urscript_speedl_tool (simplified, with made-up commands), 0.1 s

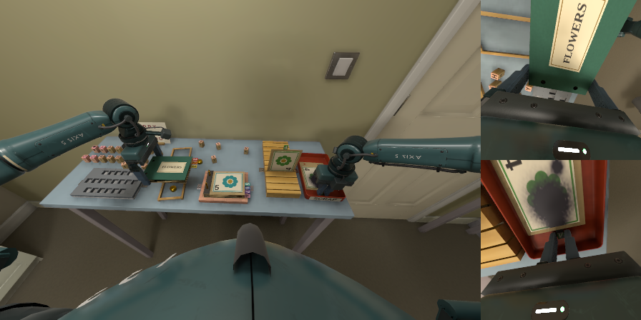R 303 502 324, -1 100 -1, 100 1 -8, 15. L -300 417 365, 0 100 -1, -2 -1 -100, 107. Base. Head 3 46. Camera 1370, 0 72 70, 100 0 0

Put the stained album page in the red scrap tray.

right: speedl(in_tool([0.000, 0.000, 0.000, 0.00, 0.00, 0.00]), a=5)
right: rq_move(186)
left: speedl(in_tool([0.000, 0.000, 0.000, 0.00, 0.00, 0.00]), a=5)
left: rq_move(39)
set_base([0.000, 0.000, 0.00])
set_head([0.00, 0.00])
